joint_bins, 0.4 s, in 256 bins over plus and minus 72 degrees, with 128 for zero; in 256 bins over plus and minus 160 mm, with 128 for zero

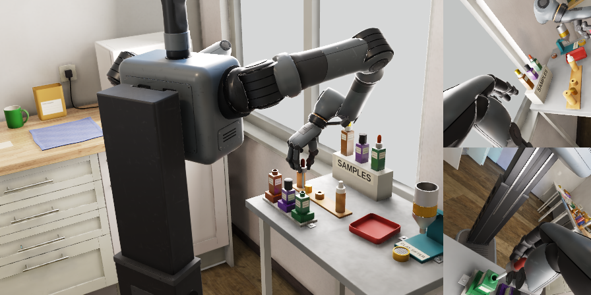R joints 92 60 -125 94 -33 64 47, 412 -156 193, -2 2 -100, -85 53 3, 15, tips 16 28 123, 25 61 125, 6 60 124, -14 42 56. L joints 49 41 -25 70 97 -73 -56, 683 171 286, 8 -26 -96, -27 92 -27, 96, tips 17 13 122, 29 -106 123, 6 -107 125, -18 -107 121. Torso joints 839. Camera -948 -857 898, 74 55 -38, 58 -82 -6

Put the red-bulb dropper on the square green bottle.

126 125 128 126 128 128 128 2 128 128 128 128 128 128 128 128 128 128 128 128 128 128 128 128 128 128 128 255 128 128 128 128 128 128 128 128 128 128 128 128 128
